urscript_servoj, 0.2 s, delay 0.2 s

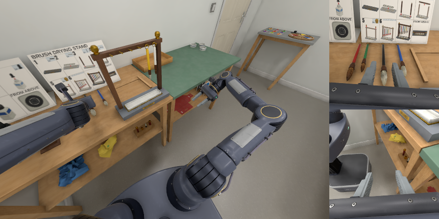R joints 79 53 74 66 -17 99 -104, 421 -431 874, 4 80 -60, 100 -1 5, 50. L joints -30 12 -9 113 81 -38 98, 559 181 1006, 88 19 -44, 20 -98 -3, 33. Torso joints 370. Base. Camera 43 -34 1381, 60 -27 -75, -41 -91 0
servoj([1.3718, 0.9165, 1.2995, 1.1556, -0.3007, 1.7339, -1.8196]) # right
rq_move(140) # right
servoj([-0.5199, 0.2130, -0.1575, 1.9722, 1.4105, -0.6696, 1.7123]) # left
rq_move(177) # left
set_torso([0.370])
set_base([0.000, 0.000, 0.0000])

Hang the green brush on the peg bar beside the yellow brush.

servoj([-0.2896, 0.3615, -0.1853, 1.6915, 1.8647, -0.4733, 1.2088]) # left
set_base([0.000, 0.000, -0.0003])
